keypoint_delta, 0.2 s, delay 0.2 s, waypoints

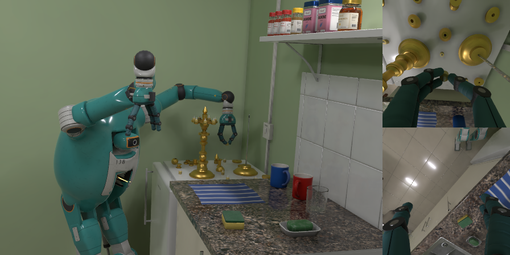R -156 266 1505, 0 100 0, 56 0 83, 126, tips 0 -75 146, 12 74 147, -12 74 147. L 214 454 2300, 4 98 -18, 97 1 26, 8, tips 0 12 146, 12 -13 146, -12 -14 146. Base. Camera 633, 1 17 99, 100 -4 0

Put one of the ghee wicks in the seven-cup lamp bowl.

R500500500 L467543586499498495515498495t500492497i500505498m500508497 B500500500
